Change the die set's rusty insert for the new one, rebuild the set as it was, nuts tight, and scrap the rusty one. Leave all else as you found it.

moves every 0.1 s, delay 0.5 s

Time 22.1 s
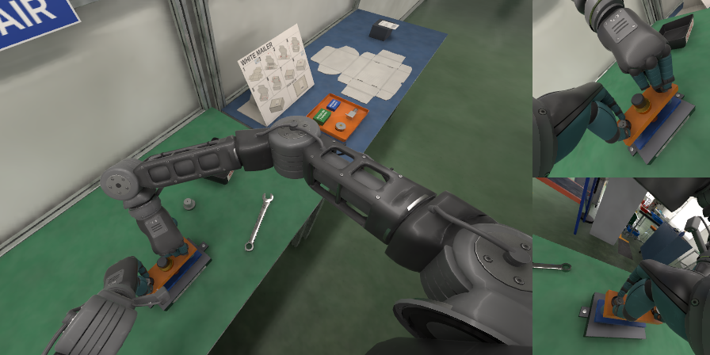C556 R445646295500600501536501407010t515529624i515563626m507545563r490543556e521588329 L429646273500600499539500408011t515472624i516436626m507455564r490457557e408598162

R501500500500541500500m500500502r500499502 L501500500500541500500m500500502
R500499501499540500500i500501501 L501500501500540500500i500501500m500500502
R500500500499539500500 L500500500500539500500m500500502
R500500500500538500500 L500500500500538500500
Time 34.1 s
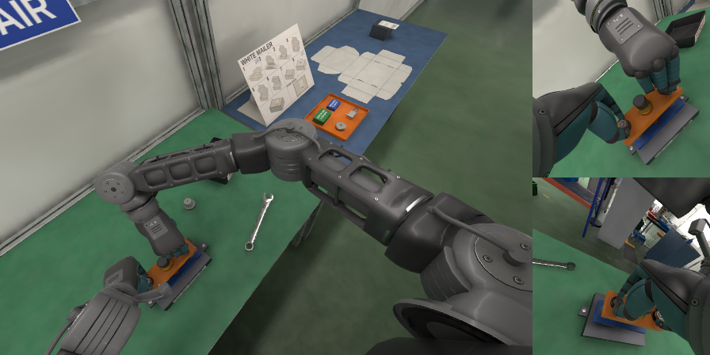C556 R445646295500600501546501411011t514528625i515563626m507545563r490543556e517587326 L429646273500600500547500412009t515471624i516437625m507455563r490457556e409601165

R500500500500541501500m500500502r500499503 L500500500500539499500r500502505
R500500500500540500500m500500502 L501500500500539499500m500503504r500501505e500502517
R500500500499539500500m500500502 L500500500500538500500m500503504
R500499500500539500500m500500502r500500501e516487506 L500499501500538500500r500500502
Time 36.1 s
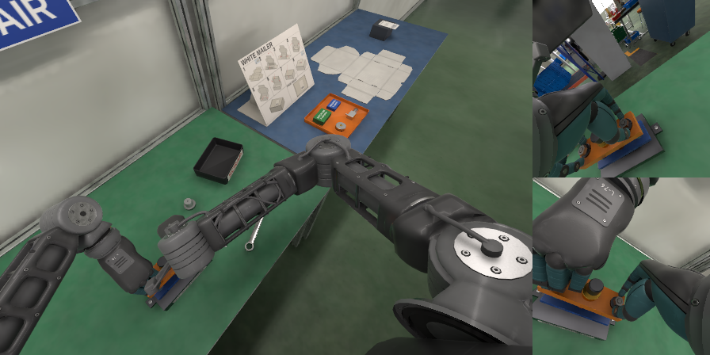C556 R445646295500600501432500574011t515528625i515565625m507544574r490540566e536604330 L429646273500600500423500564010t515471624i515436625m507457573r490460566e415586204

R500500499
hold
R500500499
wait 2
R500500500500499500500t500506499i500496500 L500500500500499500500t500495500i500505500
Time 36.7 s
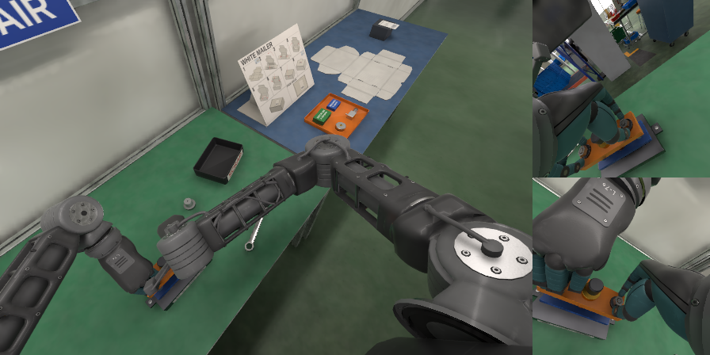C556 R445646295500600501432500573011t515528625i515565625m507544574r490540566e536604330 L429646273501600500423500564010t515471624i515436625m507456574r490460566e415586205

R500499500500498500500 L500500500500497500500
R500499500500495500500t500506500i500495500 L500500500500495500500i500505500
R500499500500490500500t500499500i500495500 L500500500500490500500t500499500i500502500
R500500500500479500500t501502499i501497499 L500500500500479500500t501493498i501508498m500500499r500500499
R500500500500467500500t501509497i501491497m500500498r500500498e524486514 L500500500500467500500t502486496i503514495m500500497r500500497
R500500499499456500500t501516495i502486495m500500497r500500497 L500500500500457500500t502483494i503517493e485503465
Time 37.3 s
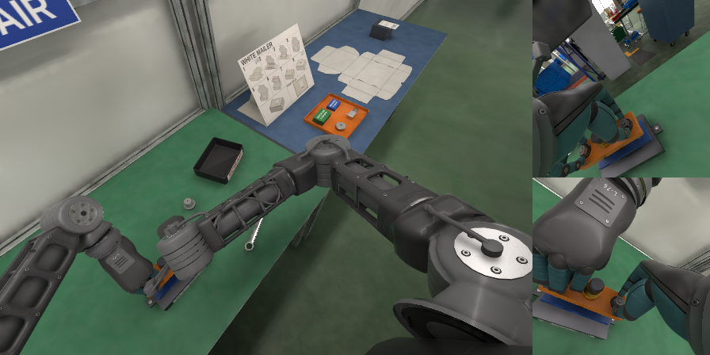C556 R445646295500600501431500572006t515532624i515563625m507544574r490540566e536604330 L429646273501600500422500563006t515468624i515438626m507456574r490460566e415586204

R500500499499450500500t501517494i503484494 L499500500500452500500m500500497r500500497
R500500499499450500500m500500497r500500497e517473512 L499500499500452500500t503482494i502516494m500500497r500500497
R500500499499453500500i503484494m500500497r500500497e505461512 L500500499500455500500m500500497
R500500499499457500500t502516495m500500497e496460509 L500499500500459500500m500500497r500500497
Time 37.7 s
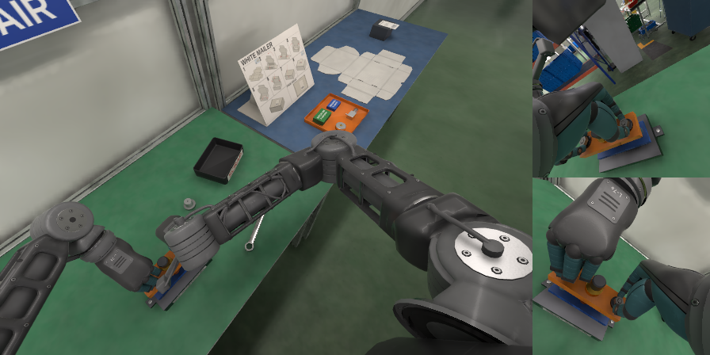C556 R445646295501600501413500549005t515532624i515561625m507544574r490540566e542601334 L429646273500600500407500538004t514467624i516440626m507456573r490460565e412588198

R500499499499460501500m500500497r500500497 L500500500501462500500
R500499499499462500500 L500500499501464500500t504482494m500500497r500499497
R500499498499462500500m500500497r500501497 L500500499500464500500
R500499498499461500500 L500500500500463500500e497490477
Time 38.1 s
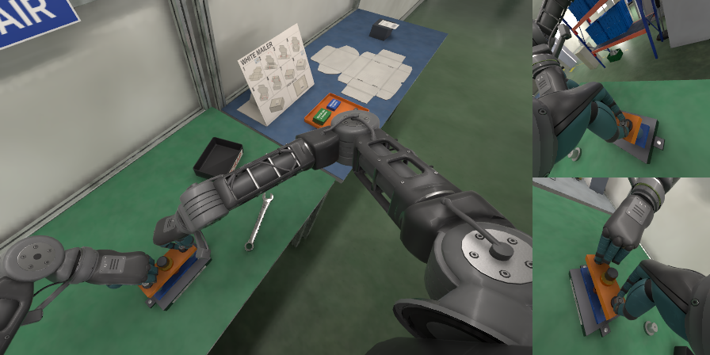C556 R445646295501600501402501481003t515534624i516560625m507544570r490540562e549589339 L429646273500600500404500471004t513467624i516441625m507456569r490460561e407589181

R500499498499459500500m500500497r500501498 L500500499500462500500m500500497r500499498
R500499499500459500500e471505490 L501500499501461499500e501501483
R500499499500459500500i502486495m500501497r500501498 L501500500500461499500e505520487
R501499498500458500500 L501500500500460500500e509535492
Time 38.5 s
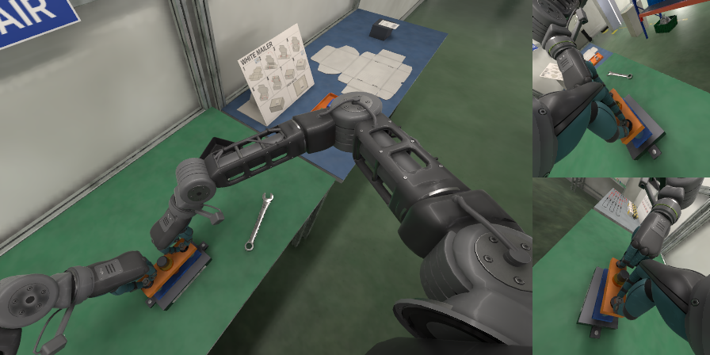C556 R445645295500600501427501432004t515533624i516560625m507544567r490541559e545585339 L429645273499600500433500426004t514467624i516441625m507456566r490459558e405587168

R501499499500454500500 L501501500500456501500e512540500
R501500499500449500500 L500500500500451501500
R501500499500446500500 L500500500500448500500t506482494m500499500r500499500
R500499499500447499500e460491473 L500500500500448500500
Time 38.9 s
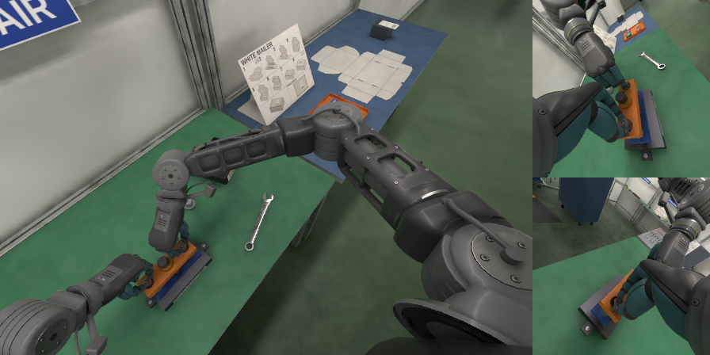C556 R445646295500600500476500403004t515533624i516559625m507544564r490542557e534587335 L429646273500600500482500402004t513467624i516441625m507456563r490458556e405588161

R501499499501456499500 L501500500500457501500
R501499499501468499500 L501500501499468501500e505506528
R501500499501483500500 L501500501499482500500
R500500499501493500500
